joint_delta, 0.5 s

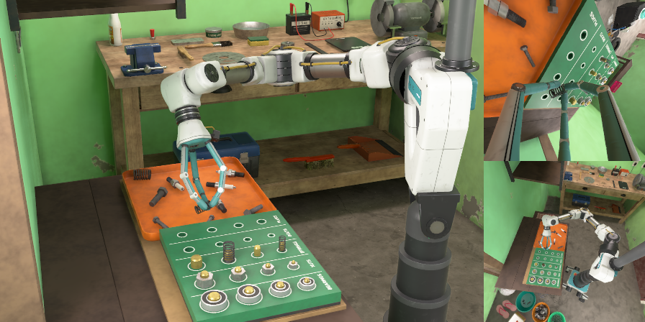R joints 76 41 -72 104 111 -78 -53, 515 -6 104, -26 56 -79, -30 73 62, 13, tips 0 -16 198, 5 3 196, -14 8 199. Torso joints 358. Base. Camera 401 1334 825, 3 -91 -41, -100 -3 -1

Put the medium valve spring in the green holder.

R456504510509619578650487t500506498i500500499m507490497 B500500500
